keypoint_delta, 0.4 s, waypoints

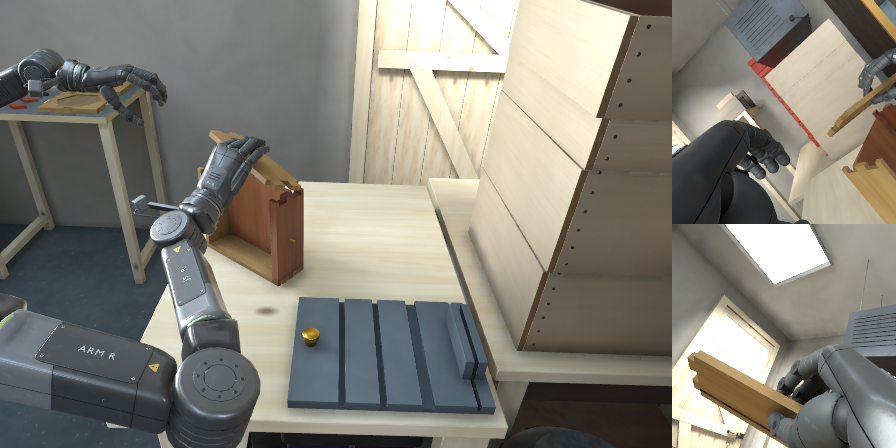R -159 384 839, 34 27 90, 22 -95 20, 4, tips 16 41 123, 22 60 123, 3 58 120, -12 81 122, -28 83 109. L -392 349 1004, 67 74 4, -74 67 1, 56, tips 15 -11 124, 21 -82 125, 4 -82 125, -13 -83 122, -28 -85 109. Base. Camera 642, 2 53 85, 100 -4 0

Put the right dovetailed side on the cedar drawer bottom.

R495504511484487510477495508t503529485i499486494m502490494r500500500l500500500 L500500500503498500497504500t500500500i500500500m500501500r500500500l500501500 B500500500
